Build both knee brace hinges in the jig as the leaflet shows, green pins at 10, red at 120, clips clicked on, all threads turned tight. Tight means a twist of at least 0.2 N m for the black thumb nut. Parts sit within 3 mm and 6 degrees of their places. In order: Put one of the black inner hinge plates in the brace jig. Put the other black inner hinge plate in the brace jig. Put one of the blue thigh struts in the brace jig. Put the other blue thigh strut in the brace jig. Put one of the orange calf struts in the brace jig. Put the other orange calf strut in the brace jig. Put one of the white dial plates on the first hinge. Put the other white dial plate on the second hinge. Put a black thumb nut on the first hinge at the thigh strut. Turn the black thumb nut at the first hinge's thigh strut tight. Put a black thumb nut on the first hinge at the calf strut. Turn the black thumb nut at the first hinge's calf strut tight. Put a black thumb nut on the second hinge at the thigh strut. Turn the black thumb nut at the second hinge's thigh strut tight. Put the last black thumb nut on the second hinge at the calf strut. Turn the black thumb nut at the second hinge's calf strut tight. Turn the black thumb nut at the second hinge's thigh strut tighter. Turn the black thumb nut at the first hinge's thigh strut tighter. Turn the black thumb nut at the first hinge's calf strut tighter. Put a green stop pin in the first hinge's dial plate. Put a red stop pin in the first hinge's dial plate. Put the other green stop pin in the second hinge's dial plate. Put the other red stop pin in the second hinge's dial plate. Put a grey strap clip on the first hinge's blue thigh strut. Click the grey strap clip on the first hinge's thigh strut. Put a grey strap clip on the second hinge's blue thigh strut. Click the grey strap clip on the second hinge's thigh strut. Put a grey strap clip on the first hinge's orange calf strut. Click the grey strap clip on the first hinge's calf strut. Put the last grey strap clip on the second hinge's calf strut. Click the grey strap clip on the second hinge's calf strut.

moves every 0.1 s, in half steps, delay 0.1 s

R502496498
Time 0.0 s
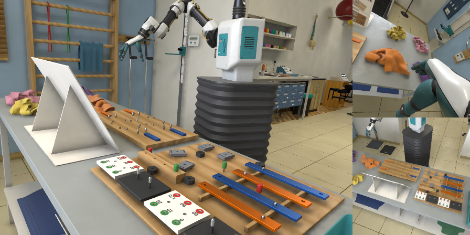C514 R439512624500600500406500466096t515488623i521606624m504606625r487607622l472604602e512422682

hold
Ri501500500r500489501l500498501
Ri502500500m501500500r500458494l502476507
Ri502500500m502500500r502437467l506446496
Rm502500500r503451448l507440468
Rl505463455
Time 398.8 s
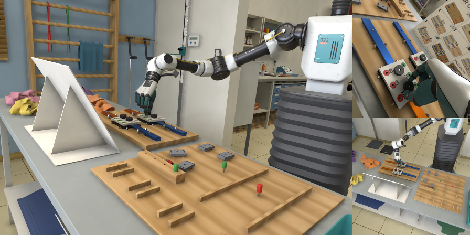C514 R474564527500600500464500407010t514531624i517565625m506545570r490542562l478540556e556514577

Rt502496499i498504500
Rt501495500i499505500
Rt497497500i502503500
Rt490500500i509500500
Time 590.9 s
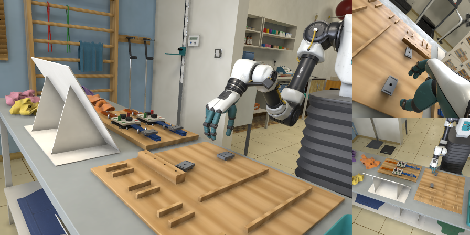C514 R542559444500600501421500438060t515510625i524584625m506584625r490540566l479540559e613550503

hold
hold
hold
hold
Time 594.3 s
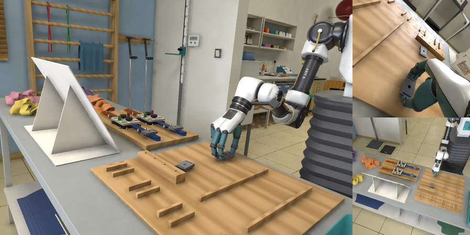C514 R544573440500600500423500436045t515516624i523577625m506577625r490540563l479540556e620551503

R504488501r500500497l500500498
R502466500
R502438500r500501497l500501498
R502418500
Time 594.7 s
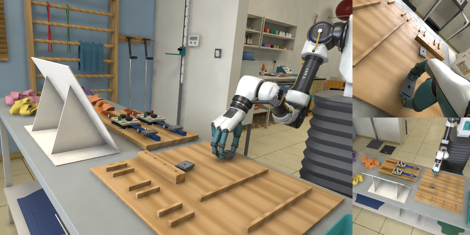C514 R544571440500600500423500436045t515516624i523576626m506576625r491540559l479540554e619551503

R502414500
R502434500r499501499l500501499
R502464500500500500500
hold
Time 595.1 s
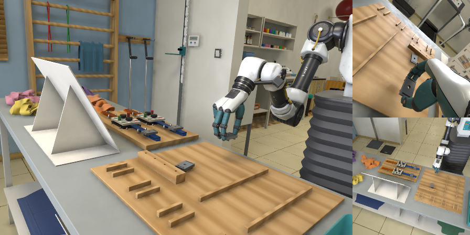C514 R544556440500600500423500436045t515516624i523576626m506576625r490541557l479541552e615548499

Rr500501499l500500499
hold
hold
B501494498
B504484494
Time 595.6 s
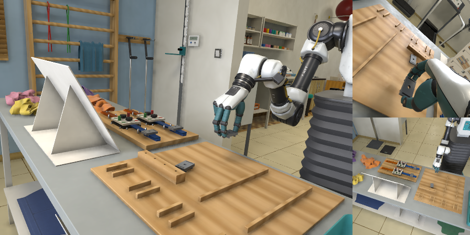C514 R544555440500600500423500436045t515516624i523576626m506576625r490542556l478542551e614548499

B506472490
B508462486
B510454484
B512446481
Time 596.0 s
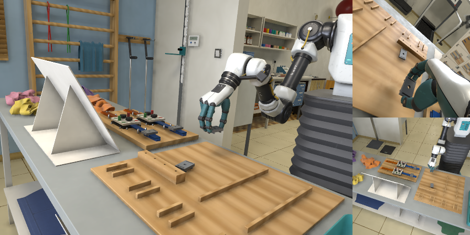C514 R532555450500600500421500439045t515516624i523576626m506576625r490542556l478542551e605548506

B513441479
B514436477
B514435476
B513437477
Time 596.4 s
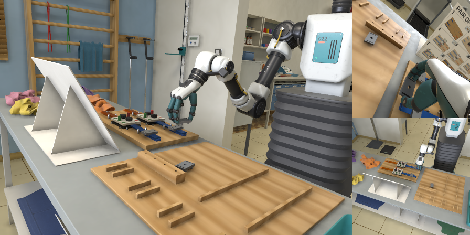C514 R506555472500600500417500444045t515516624i523576626m506576625r490542556l478542551e584548522

B513439478
B512443480
B511449482
B509458485
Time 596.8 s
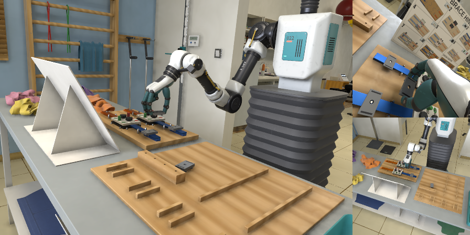C514 R483555496500600500414500449045t515516624i523576626m506576625r490542556l478542551e564548541

B507467488
R508494497 B505477491
B502489496
hold
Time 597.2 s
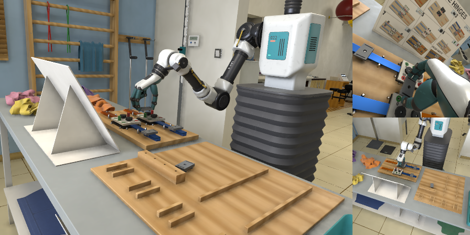C514 R472555509500600500412500452045t515516624i523576626m506576625r490542556l478542551e553548552

hold
hold
hold
hold
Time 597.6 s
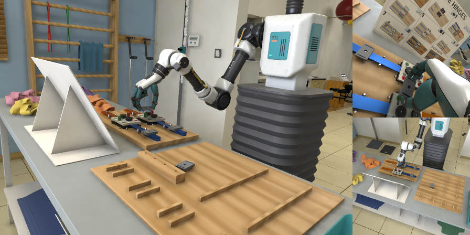C514 R473555508500600500413500452045t515516624i523576626m506576625r490542556l478542551e552548553

hold
hold
hold
R486496511500498500500
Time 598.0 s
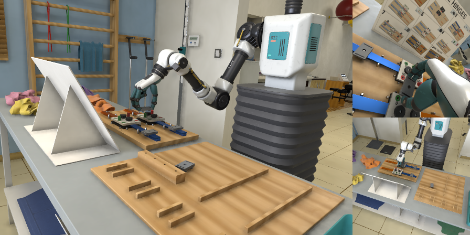C514 R473555508500600500412500452045t515516624i523576626m506576625r490542556l478542551e552548553

R462496525500496500500
R433496543500492500500
R416496554500490500500
R407496560500488500500t502515498r500501500
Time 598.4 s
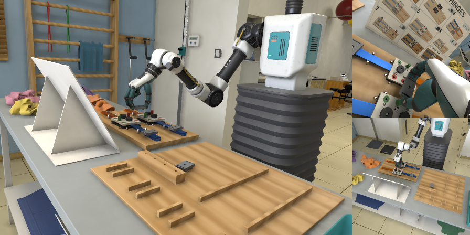C514 R461555515501600501415501447045t515516624i523576626m506576625r490542556l478542551e542544563

R407496560498488502500
R407494560498488502500
R407494560498488502500
R407494560500488502500
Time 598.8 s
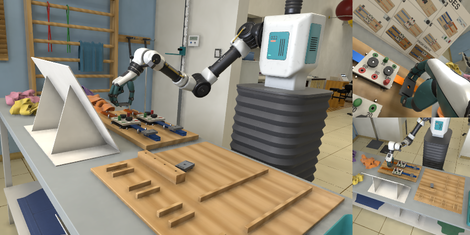C514 R444555526500600500419501441045t516515624i523576626m506575625r490543556l478542551e532536571

R411498557500490502500
R433512543500492502500
R458526528
R484538511
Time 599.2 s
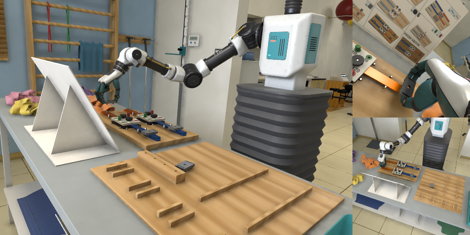C514 R427558536500600500423500436045t516515624i523576626m506575625r490543556l478542551e521524572

R497536505500498502500
R504524499
hold
hold
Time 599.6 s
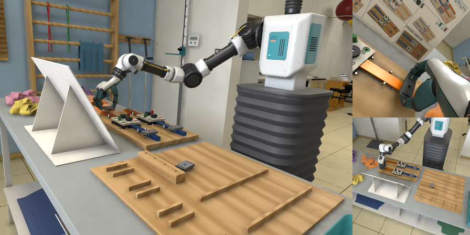C514 R427563537500600500424500435045t516515624i523576626m506575625r490543556l478542551e521525571

Rt500516498
hold
R502498498498500500500
R500502498496496499500
R500504498
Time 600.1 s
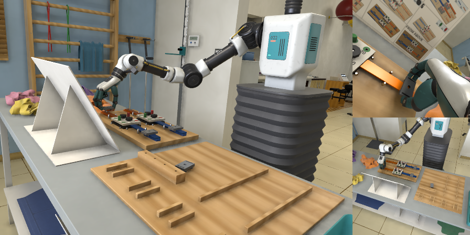C514 R427564537500600500424500435045t516515625i523576626m506575625r490543556l478542551e521525571

R500506500
R502506500
R504506499
R504506499
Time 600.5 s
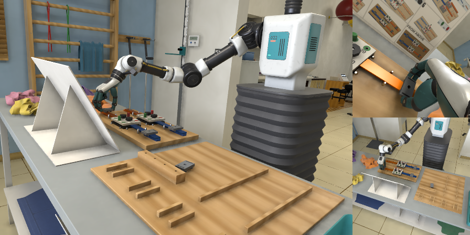C514 R426566537500600498425499434045t516515625i523576626m506575625r490543556l478542551e521524571

R504504499
hold
hold
hold
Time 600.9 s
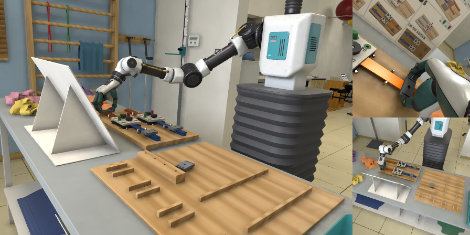C514 R426567536500600498425499434045t516515625i523576626m506575625r490543556l478542551e521525571

Rt500508499i500496499m500496499
Rt501500500i500499500m500499500
Rt500498500i500502500m500502500
Rt500496500i500505500m500504500
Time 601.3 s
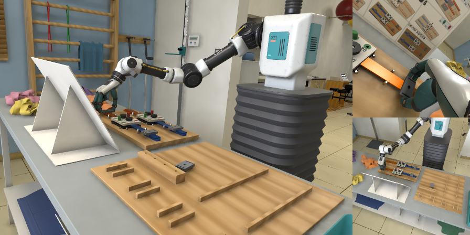C514 R426567536500600498425499434048t516513625i524576626m506576625r490543556l478542551e521525571

Rt500496500i500505500m500505500
Rt500498500i500504500r500500501l500500501
Rt499500500m500502500r500499502l500499504
Rm500501500r500498506l500499503
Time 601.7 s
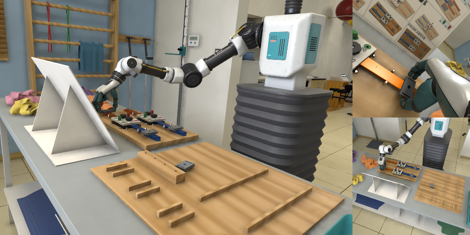C514 R426567536500600498425499434056t516510625i524581626m506581625r490543557l478542551e521525571

R504494499t499501500r500499504l501498505
R504488499l500500503
R504480501r500500502l500500503
R504472501502500502500l500500502
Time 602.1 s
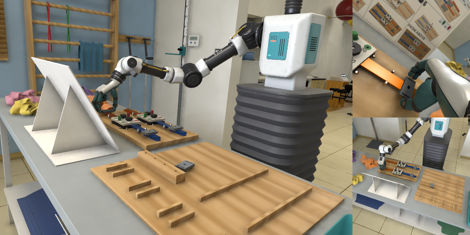C514 R426566536500600498425499434055t515511625i524582626m506581625r490541562l478540557e521525571

R506476501r500500502
Rr500500502l501500501
R504494501r500500502l501500501
hold
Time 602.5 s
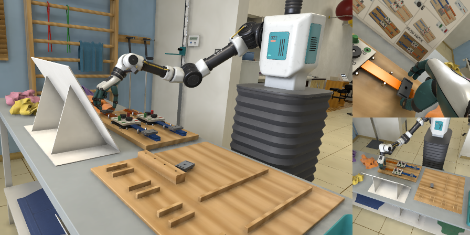C514 R427563537500600499425499434055t515511625i524582626m506581625r490541564l478540558e521525571

Rt500512500i500488500m500488500r500499502l500499501
hold
Rt500511500i500488500m500488500
Rt500511500i500494500m500490500
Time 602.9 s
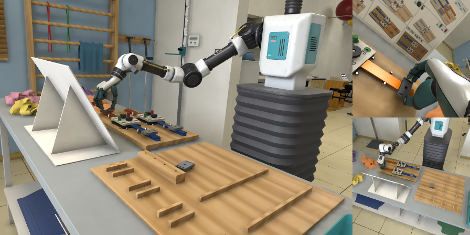C514 R427563537500600499425499434035t515521625i524571626m506571625r490540566l479539560e521525572

Rt500506500i500494500m500495500
Rt500505500i500494500m500496500
Rt500502499i500497499
Rt500508498i500496499m500495499r500500498l500500499
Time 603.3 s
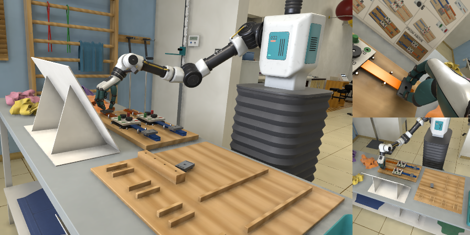C514 R427563537500600499425499434019t515529625i524563626m506563625r490540566l478539560e521525572

R504498499t500502500i500499500m500499500r499500500l501500500
R504504499
R504510499r500500501
R502512500
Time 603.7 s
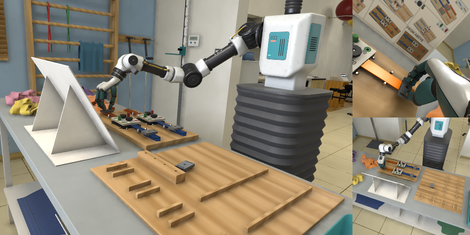C514 R427564537500600499425499434015t515532624i524562625m506562625r490540566l479539560e521525572

R502512500
R504516501
R504520501i500501500
R504524501
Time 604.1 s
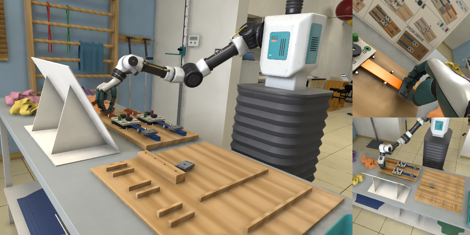C514 R426565537499600499425498434015t515531625i524561625m506561625r490540566l479539560e521525571

R504526501502498498500
Ri500501500m500501500
hold
Rt499500500
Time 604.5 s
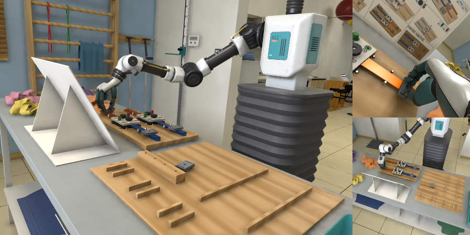C514 R426565537499600499425499433015t516532624i524562625m506562625r490540566l479539560e521524571

R504524499t498500500m500501501
hold
Ri500501501
R504522499
R504506499
R504486499t498493500i501508501m499508501
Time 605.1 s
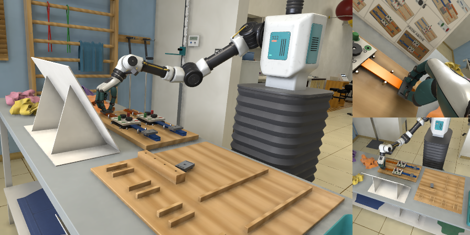C514 R427565537500600499425499433015t516532624i523562626m506562625r490540566l479539560e521524571

R504456499t498484500i501517500m499517500
R508430497500496502500i500516499m500516499
R519442492500484502500t501493500i500506499m500507499
R528470489500472500500m501499500
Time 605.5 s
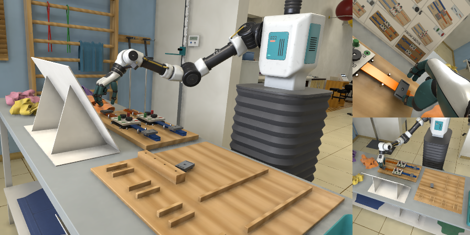C514 R427557536500600500427500432045t514518624i524578625m506578625r490540566l479539560e520524572

R532494486500462500500i500497500
R532496486500460500500
R532498486500460500500
R534496486500458498500
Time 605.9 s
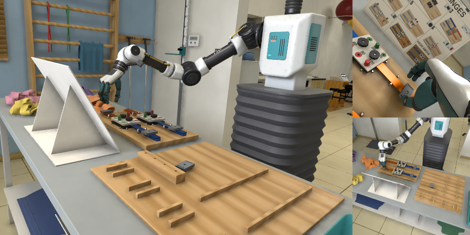C514 R433556534500600500446500416043t515518624i524575625m507576625r490540566l479539560e520523574

R534496486500458498500
R534494486500458500500
R536496485500460500500
R536496483500460500500
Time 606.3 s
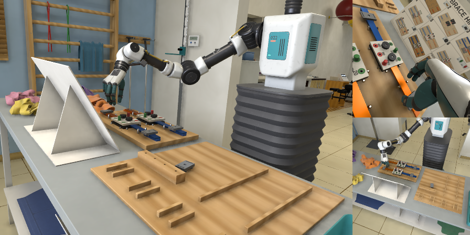C514 R439555531500600500472500404043t515518624i524575625m507576625r490540566l479539560e519522574

R534496484500460498500
R534496486500458498500
R534496486500458500500
R534498486500460500500
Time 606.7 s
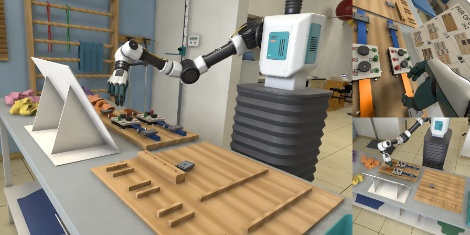C514 R445555528500600500500500400043t515518624i524575625m507576625r490540566l479539560e518520572

R528496487500468500500
R521496492500478500500
R513496496500488500500
hold
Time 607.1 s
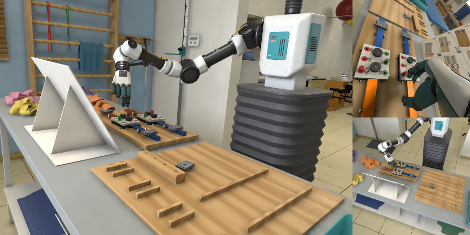C514 R450556526500600500520500402043t515518624i524575625m507576625r490540566l479539560e517520568

hold
hold
B500500503
B499501511
B498503523
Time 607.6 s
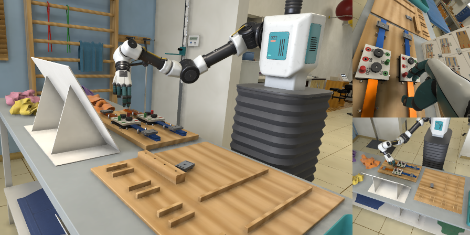C514 R450555525500600500521500402043t515518624i524575625m507576625r490540566l479539560e517520568

B497505536
B497507547
B496508558
B495508566
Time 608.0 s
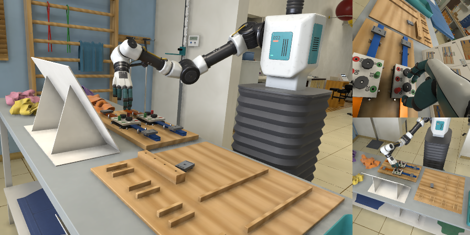C514 R453555509500600500530500405043t515518624i524575625m507576625r490540566l479539560e517520557

B494509574
B494510577
B494510581
B493510582
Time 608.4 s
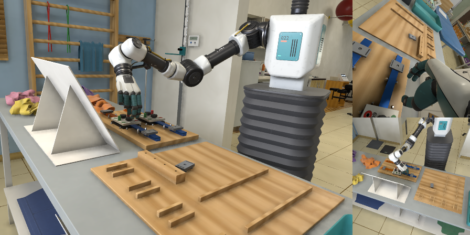C514 R466556474500600500549500413043t515518624i524575625m507576625r490540566l479539560e518520535

B493510581
B494510577
B495509570
B495508563
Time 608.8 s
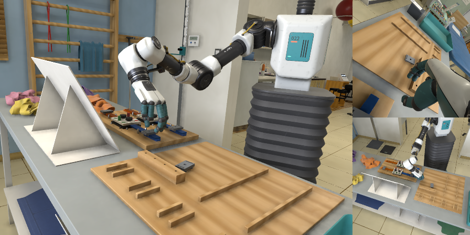C514 R489555439500600500568500426043t515518624i524575625m507576625r490540566l479539560e526520510

B496507553
B497506542
B498504531
B499502519
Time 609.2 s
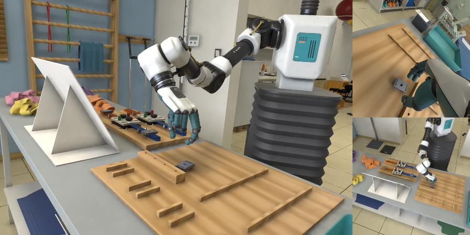C514 R509555419500600500579500438043t515518624i524575625m507576625r490540566l479539560e534519494

hold
hold
hold
hold
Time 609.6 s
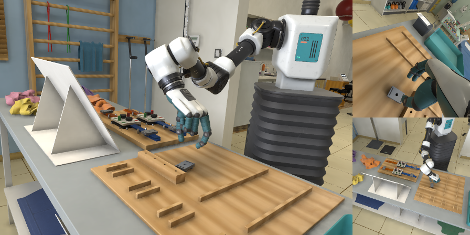C514 R514556415500600500581500441043t515518624i524575625m507576625r490540566l479539560e536519491

hold
R497518505500502500500
R489542508500504500500
R488558510500504500500
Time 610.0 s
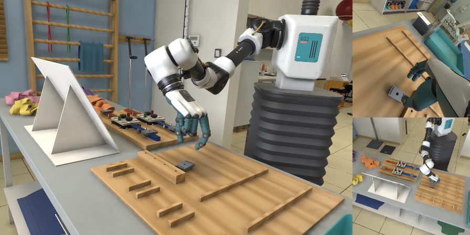C514 R513558415500600500580500440043t515518624i524575625m507576625r490540566l479539560e536520491

R493554507
R499546504
R502534502
R502524502
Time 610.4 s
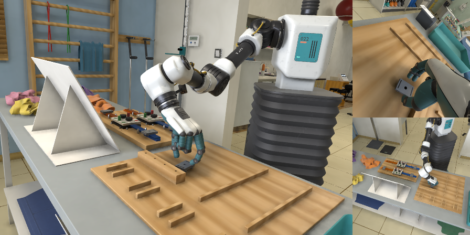C514 R511569416500600500579500439043t515518624i524575625m507576625r490540566l479539560e537521492

R502516502
R503508504
hold
hold
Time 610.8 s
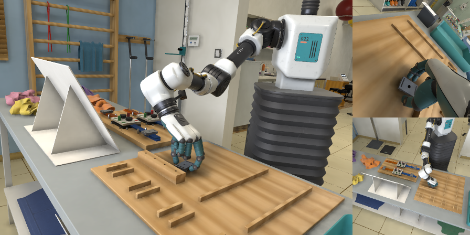C514 R511573416500600500579500439043t515518624i524575625m507576625r490540566l479539560e538522491

Rt500505500i500495500m500495500
R502496502
Ri500495500m500495500
Rt500504500i500496500m500495500
Rt500504500i500496500m500495500
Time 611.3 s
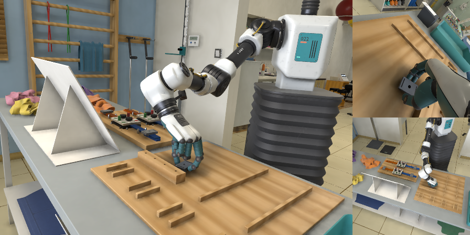C514 R511573416500600500579500439033t515522624i524570625m507571625r490540566l479539560e538522491

Rt500504500i500495500m500494500
Rt500502499i500499500m500498499
Rt501508498i499498499m499497498r500500498l500500499
Rt501515496i499496498m499495497r500500497l500500497
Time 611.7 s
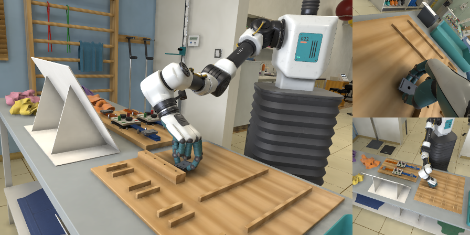C514 R511573416500600500579500439029t515523625i524567626m507567626r490540566l479539560e538522491

Rt501516497i499494499m500493498r500500497
Rt501514497i499494499r500500497l501500497
Ri499493499m500493498r500500497
Ri499493498r500500497l501501498
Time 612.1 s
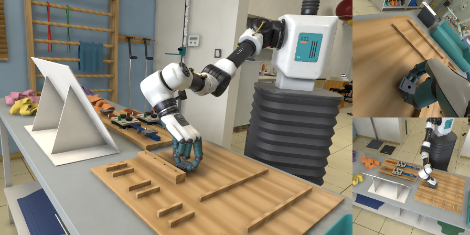C514 R511573416500600500579500439027t515525624i524568625m507568626r490540563l479539557e538522491

R502490502r500500497l500501498
R502480502
R502454502t500513497r500501497l500500498
R503430504
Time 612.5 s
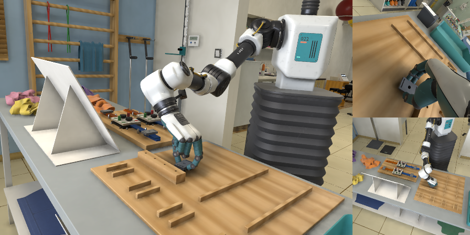C514 R511571416500600500579500439027t515525624i524567625m507568626r490540559l479540554e538522491

R503414504l500501498
R503418504
R502446502r499501499
R500476502
